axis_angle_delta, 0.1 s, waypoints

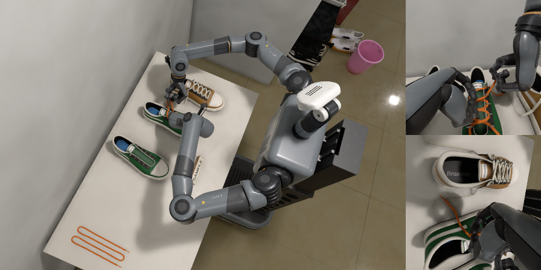R 582 -68 116, 32 71 -63, -68 -29 -67, 0, tips 17 40 107, 24 49 108, 6 44 69, -13 40 61. L 512 -10 127, 17 -44 -88, -95 -31 -3, 0, tips 17 -40 107, 24 -50 109, 6 -45 64, -14 -43 57. Base. Camera 324 526 1452, 3 -35 -93, -92 -38 11

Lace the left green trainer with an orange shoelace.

right position: 0.6 0.2 1.7; rotation: 0.28 -0.69 0.67 21.3; thumb: 0.1 0.4 -0.2; index: 0.0 -0.4 -0.3; middle: 0.0 0.0 -0.4; ring: 0.0 0.1 -0.3
left position: 0.1 0.0 -0.1; rotation: 0.69 -0.14 -0.71 0.8; thumb: 0.1 -0.1 -0.1; index: 0.0 0.1 -0.1; middle: 0.0 0.1 0.4; ring: 0.0 0.1 0.3
base: 0.0 0.0 0.0
